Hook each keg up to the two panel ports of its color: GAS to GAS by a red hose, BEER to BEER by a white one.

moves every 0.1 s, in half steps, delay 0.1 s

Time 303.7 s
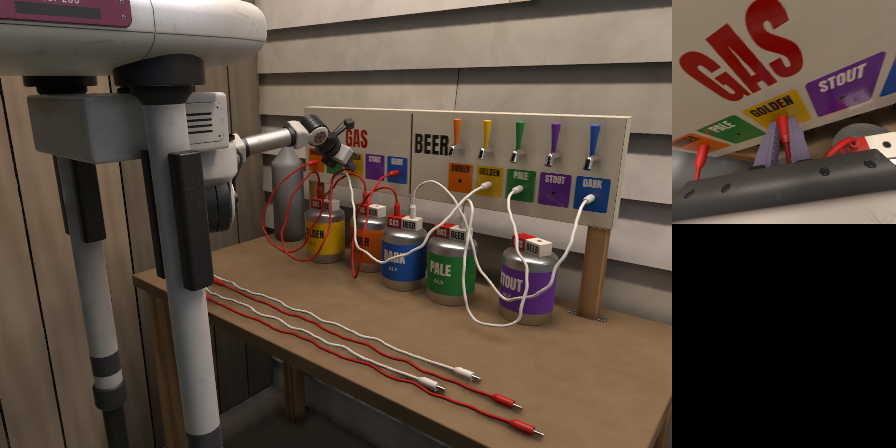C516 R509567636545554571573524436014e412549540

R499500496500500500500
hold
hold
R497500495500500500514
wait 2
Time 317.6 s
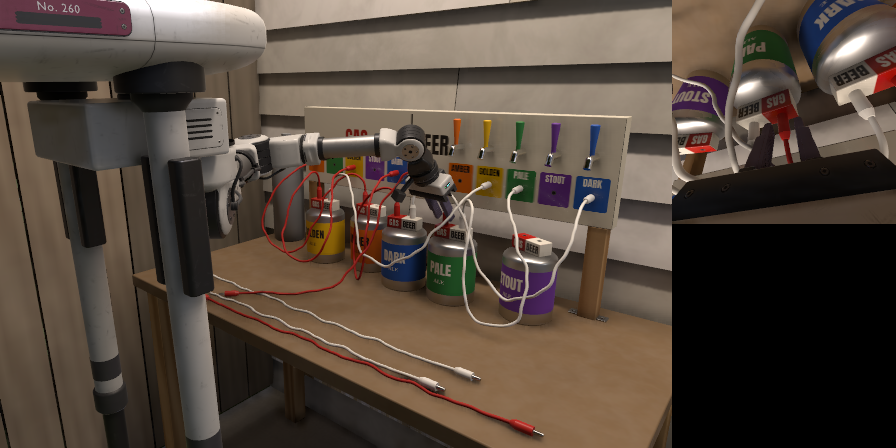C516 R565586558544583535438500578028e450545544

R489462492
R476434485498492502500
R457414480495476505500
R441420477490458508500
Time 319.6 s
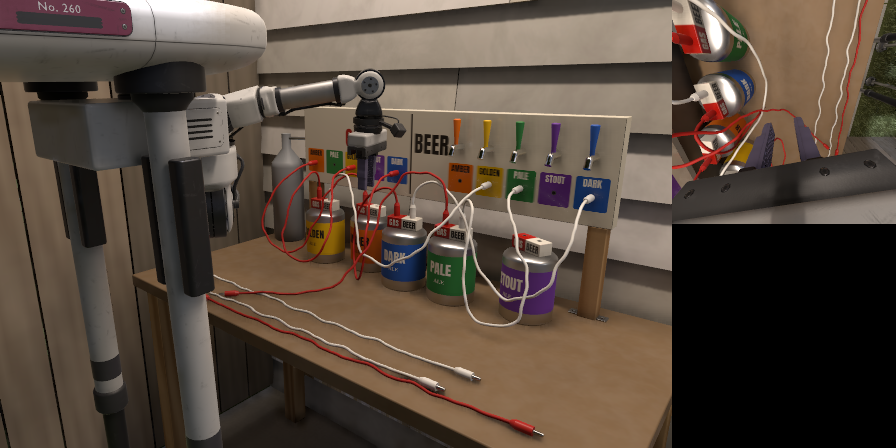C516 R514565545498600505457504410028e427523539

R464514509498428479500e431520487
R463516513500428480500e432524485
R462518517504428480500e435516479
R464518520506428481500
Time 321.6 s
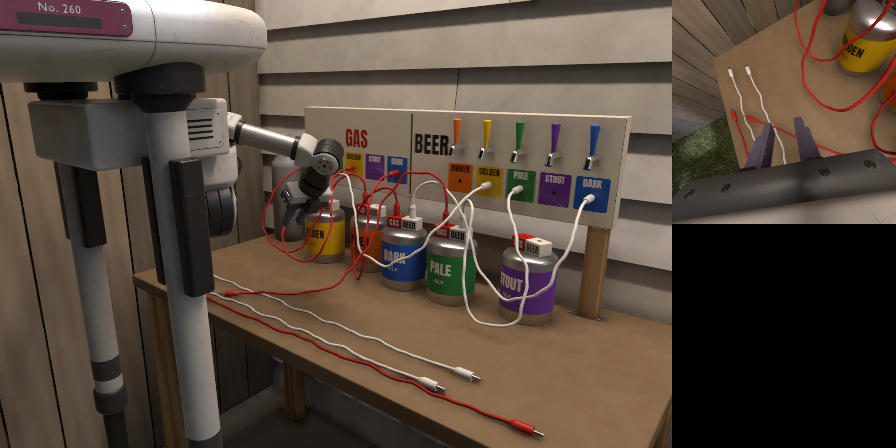C516 R467592561455576546578509562028e407523533

R440566497511428518500e557498521
R440570495509428518500e557504519
R442574493507430518500e543528520
R444574493503436517500e537534519
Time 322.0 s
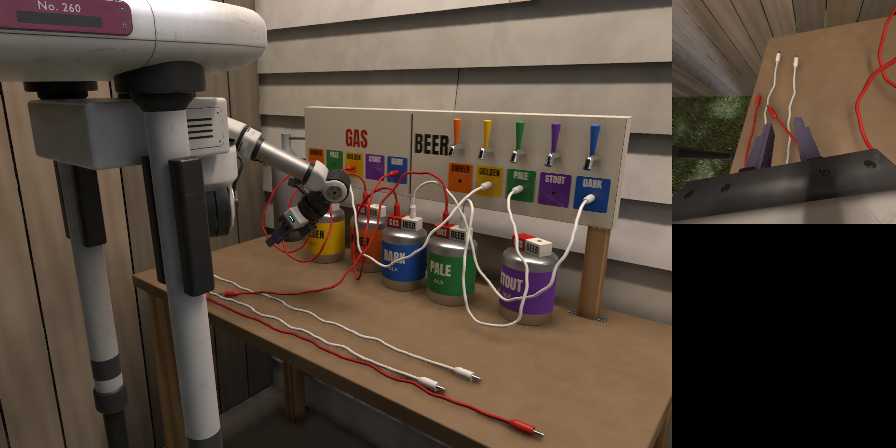C516 R455605561427566520535510593028e419524537

R449574492501444515500e523546519
R456568494500458510500
R467564494499476506500
R476552497500490502500
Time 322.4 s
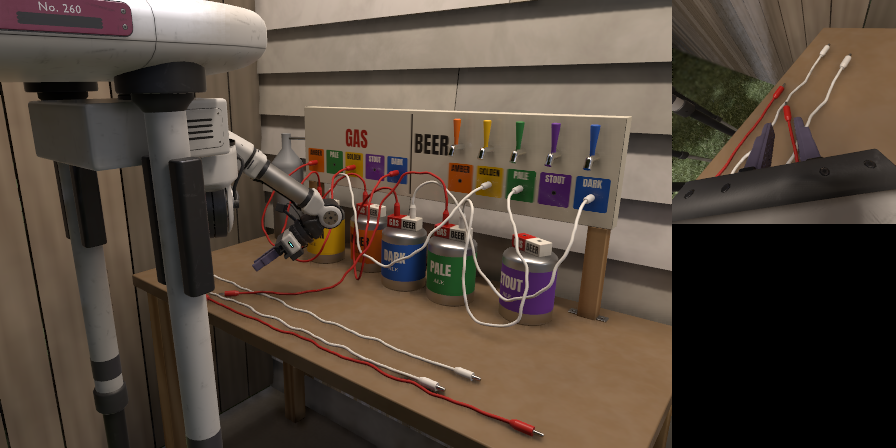C516 R444620559418557488493510599028e424534541

R484538499
R490524500
hold
hold
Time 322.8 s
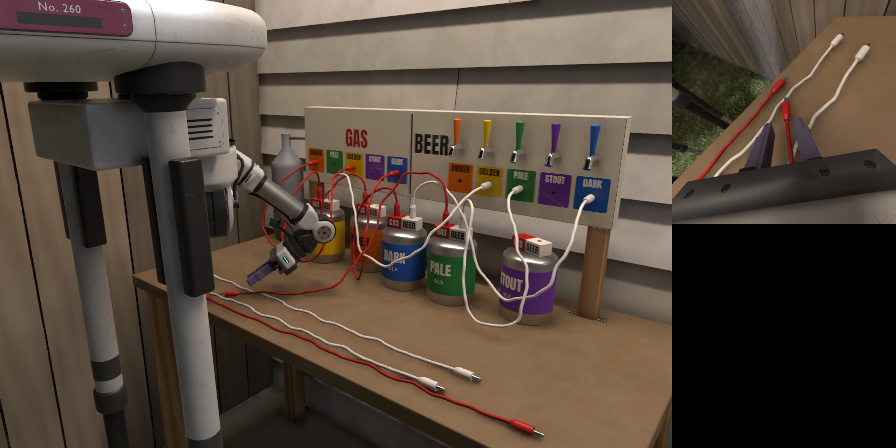C516 R440629559418556485488511599028e423540542

hold
hold
hold
R478508496500506502500
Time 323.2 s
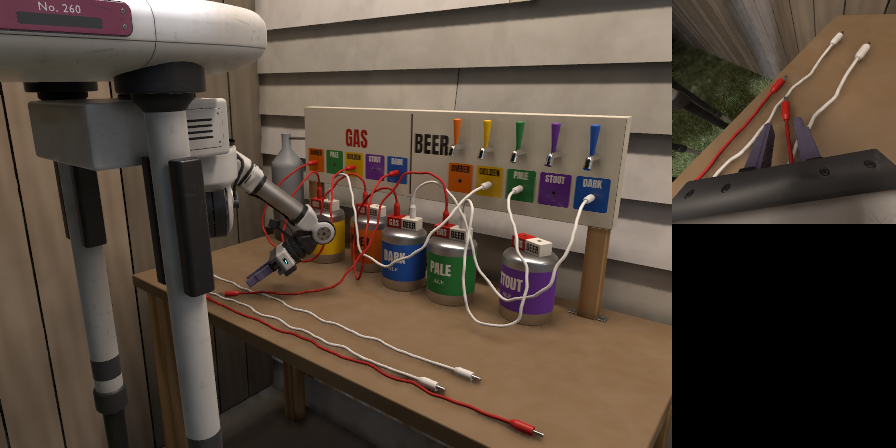C516 R440629559419556485489511599028e423540542

R456516494500512502500
R448520494500512500500
R454520495500510500500
R466524498500506500500
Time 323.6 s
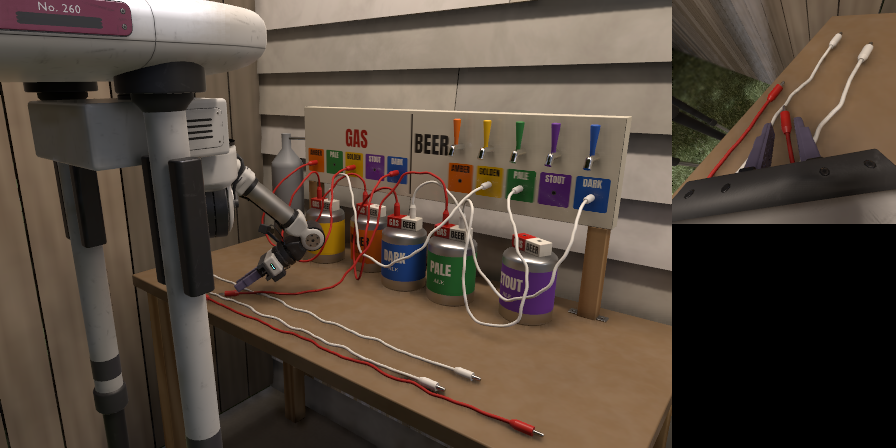C516 R432633558417556490495510599028e419539541

R476526499500504500500
R488518500
hold
R498504500500500500472
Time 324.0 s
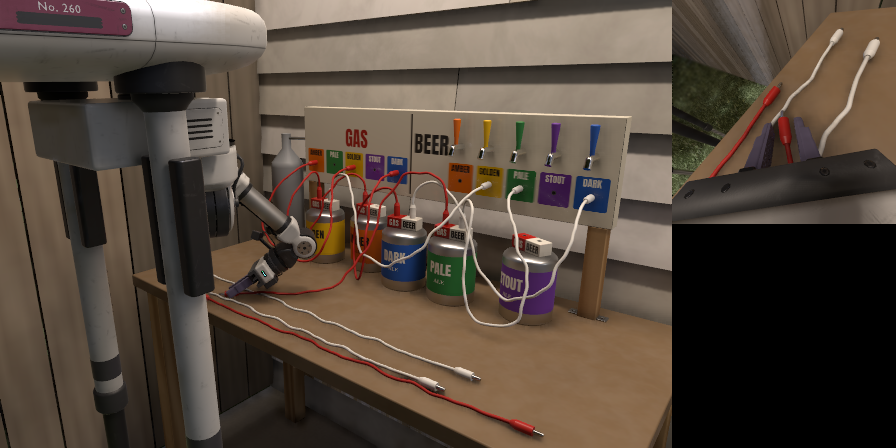C516 R428636558417555492498511599028e416540540

hold
hold
hold
hold
hold
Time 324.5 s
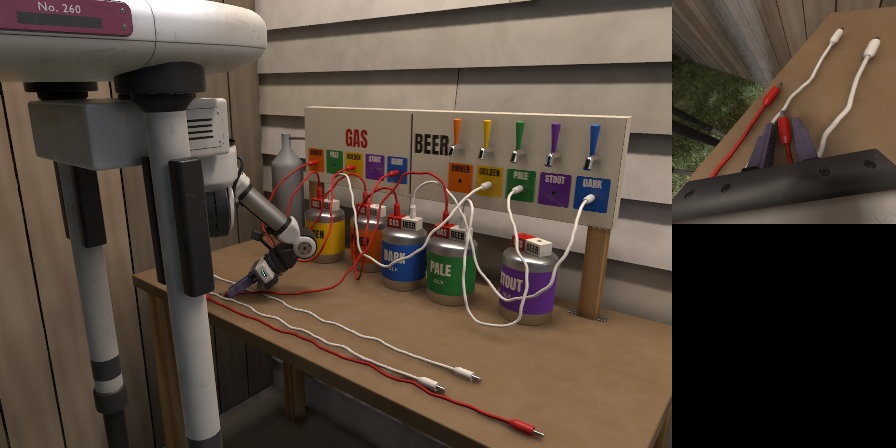C516 R428636558417555492498511599017e416541541

hold
hold
R527498499
R553494500
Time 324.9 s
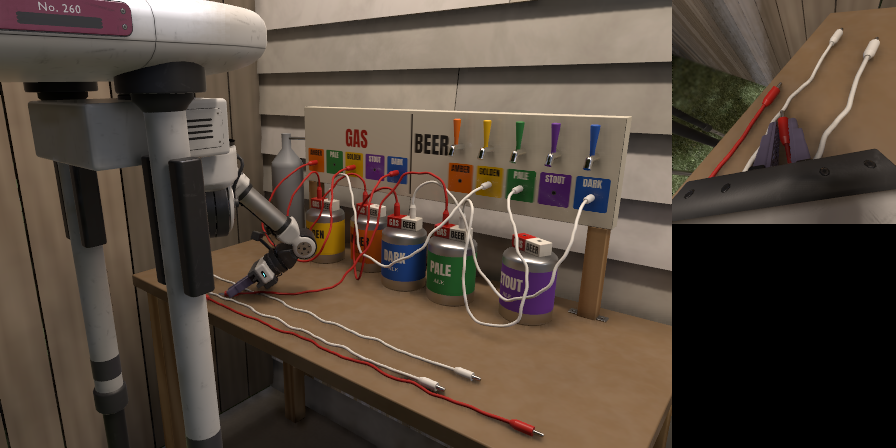C516 R428636558417555492498511599014e416541541

R575478502
R577462503501502496500
R560440505499516482500e498454491
R537424511496530467500
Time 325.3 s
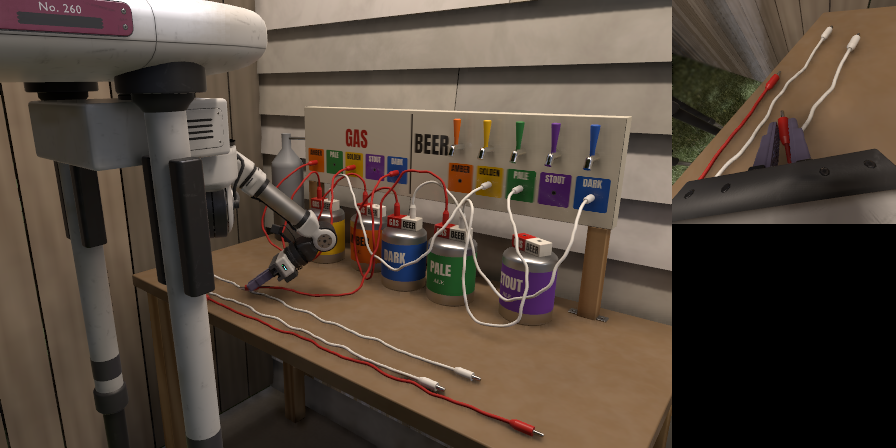C516 R443631558418557494500511599014e424540542

R514428513490542455500
R502442513485548450500e385442441
R498452512479550451500e368478434
R499450514476552453500e375506431
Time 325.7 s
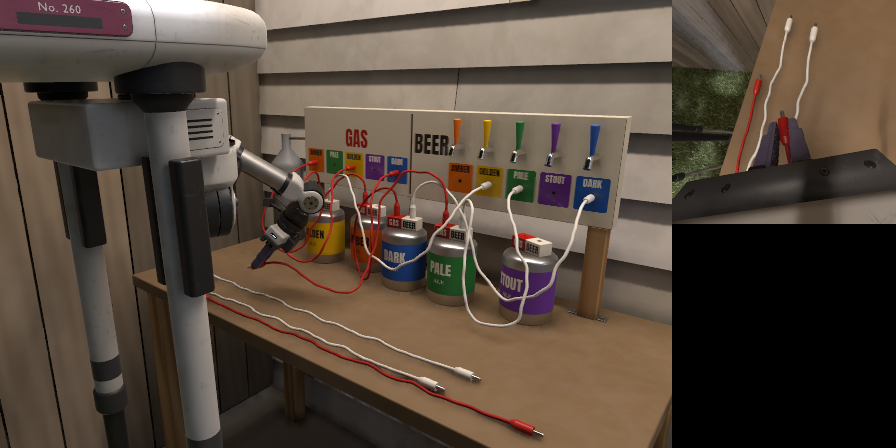C516 R446617560442581510534513593014e408525534

R502438521475556461500e396512435
R504426531475562471500e429504448
R507416546481568482500
R513408558487572491500
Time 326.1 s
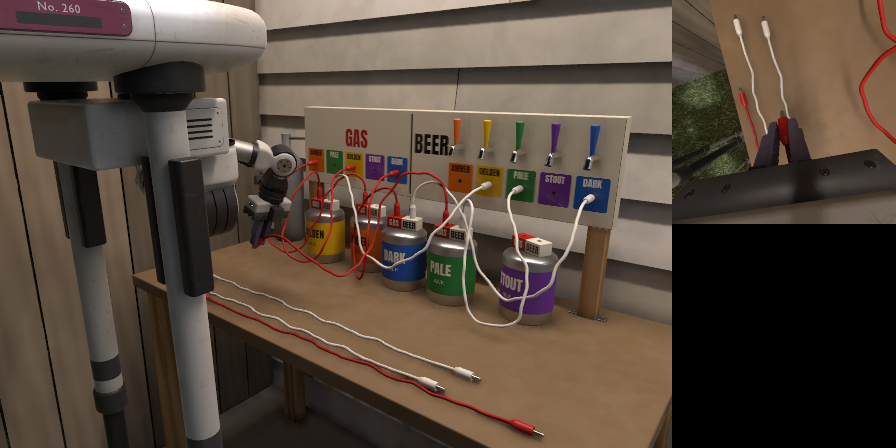C516 R446603566470594513573514567014e387526521

R521402569496572499500e500496498
R524398578505572505500e505506507
R527402585515570507500
R532402590522568504500
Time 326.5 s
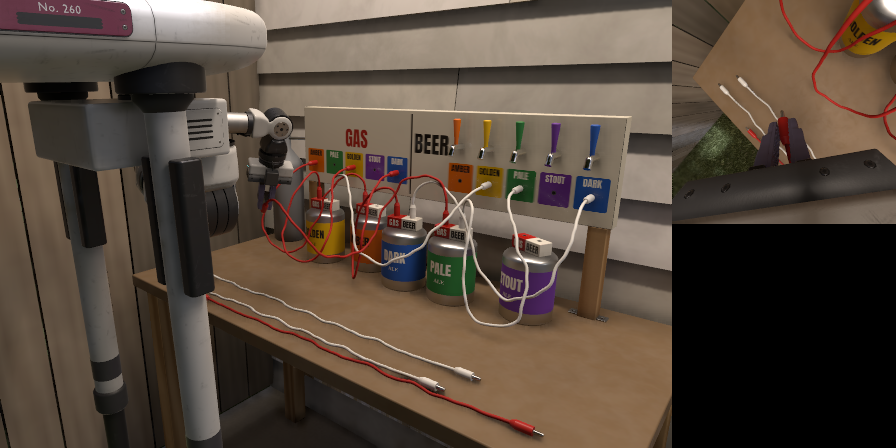C516 R450582581480594526596515522014e385524519

R537408593526568503500
R542416598530568502500
R550432601535566501500
R555450604539564497500
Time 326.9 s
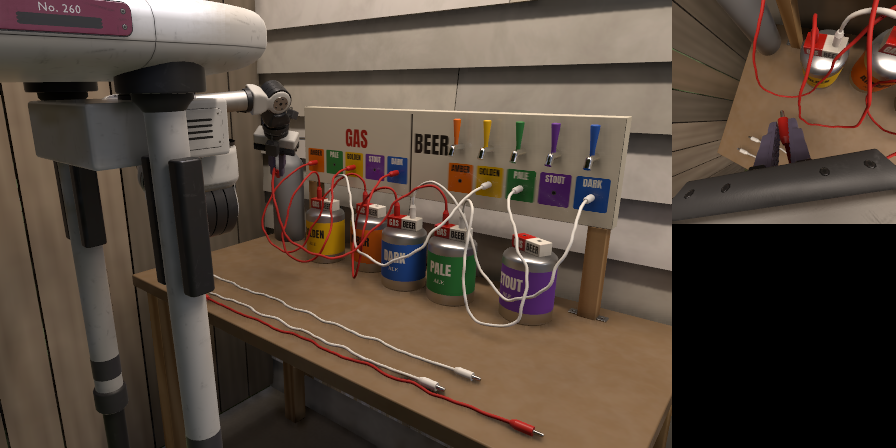C516 R459563601497587550596517477014e388522520

R565476606542560494500
R569500605544554492500
R567518594543544490500
R562524581536536491500
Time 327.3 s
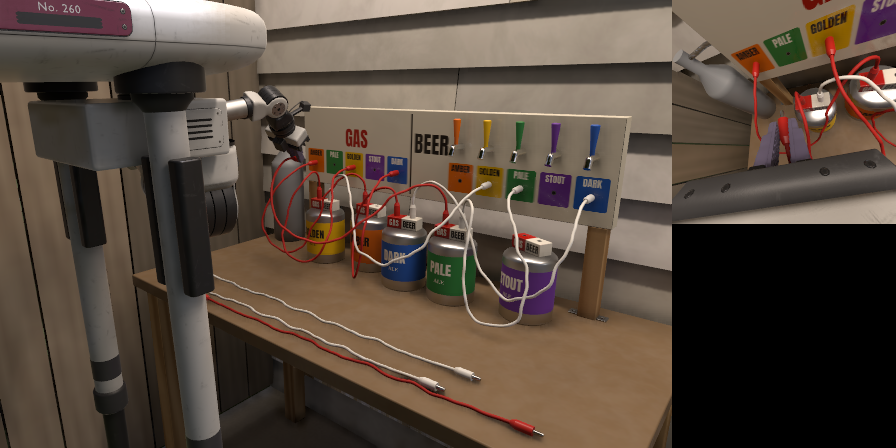C516 R472558623525568569581525446014e389531525

R554524567526528491500
R548524556518520493500
R544528547509510496500
R539528540504504499500
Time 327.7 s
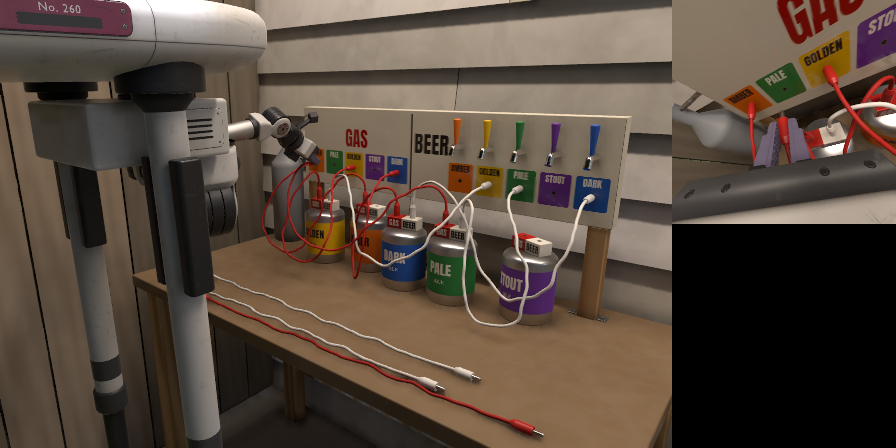C516 R483563637541554573572531437014e394543531

R531522530
R520516522
R510508510
R504504503
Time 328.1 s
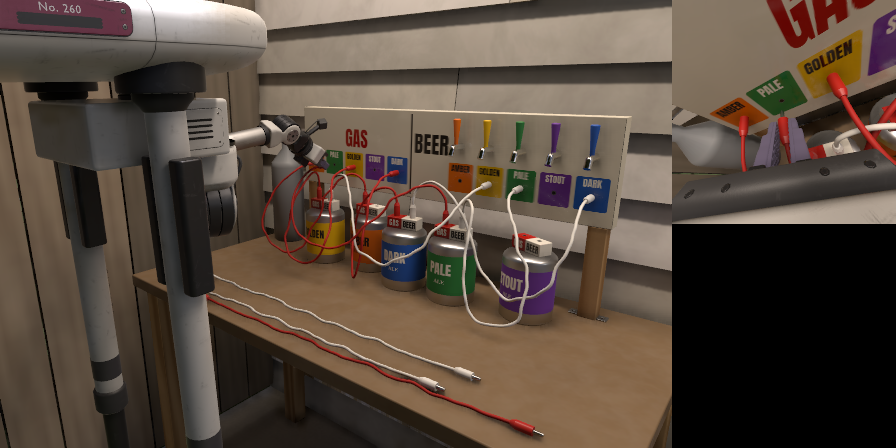C516 R489567643542553574571531437014e402546535

hold
hold
R500500500
hold
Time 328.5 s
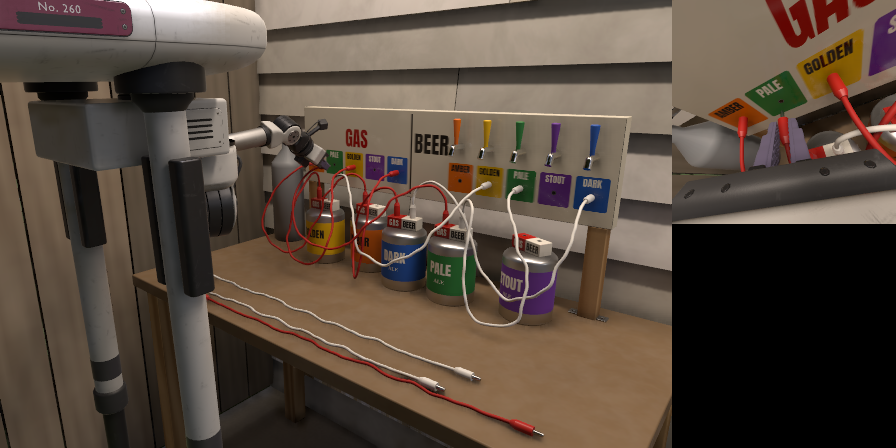C516 R489567643542553574571531437014e402547536

hold
hold
R509494506
R518490512
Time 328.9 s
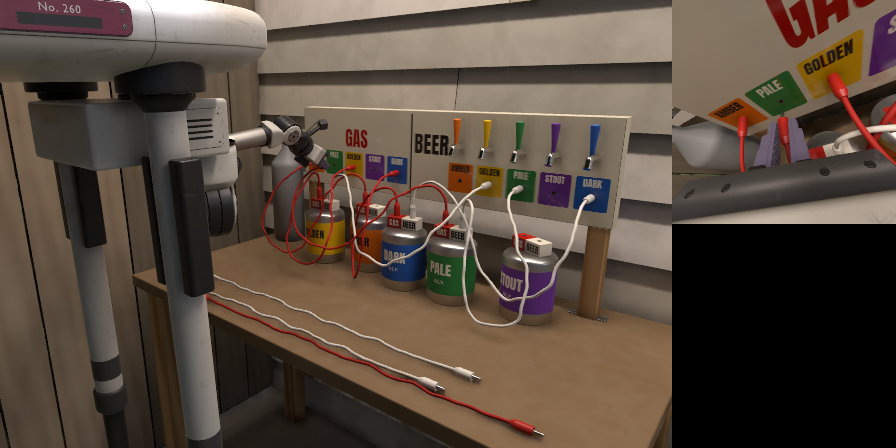C516 R489567643542553574571531437014e402547536

R519498516
R515508519
R509508518
R510500512
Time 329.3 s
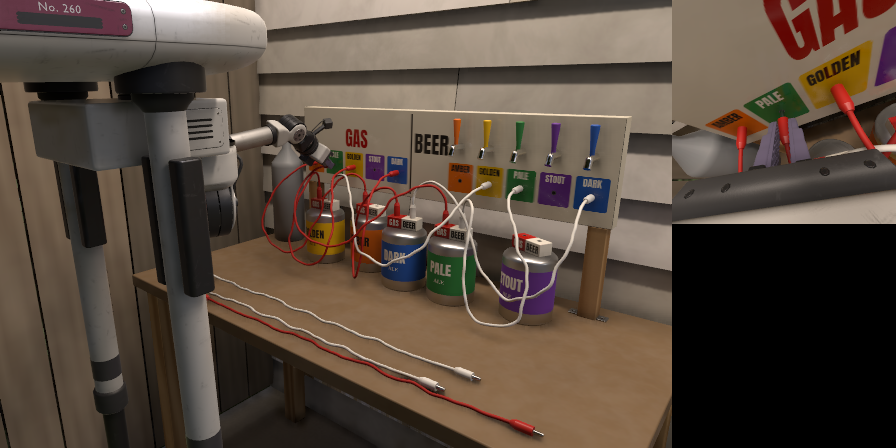C516 R492567647542553573571531437014e407546538

R509498508
R508498510
hold
hold
